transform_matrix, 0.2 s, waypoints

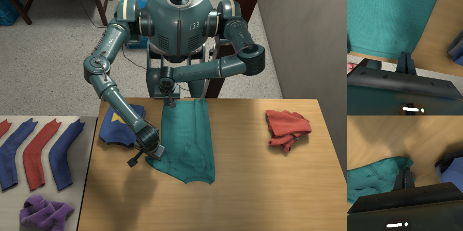R 587 -110 28, 2 -1 -100, -47 -88 0, 4. L 334 -51 17, 0 -2 -100, 3 -100 2, 2. Base. Camera 804 -36 859, -43 2 -90, 1 100 2
right matrix: 0.884 -0.467 0.016 0.587 -0.467 -0.884 -0.010 -0.110 0.019 0.002 -1.000 0.028; gripper: 0.004
left matrix: 1.000 0.029 0.000 0.334 0.029 -0.999 -0.021 -0.051 0.000 0.021 -1.000 0.017; gripper: 0.002
base: 0.000 0.000 0.000

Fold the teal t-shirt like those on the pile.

right matrix: 0.905 -0.425 0.031 0.587 -0.424 -0.905 -0.014 -0.103 0.034 -0.001 -0.999 0.044; gripper: 0.006
left matrix: 1.000 0.029 -0.001 0.334 0.029 -0.999 -0.045 -0.048 -0.002 0.045 -0.999 0.022; gripper: 0.004
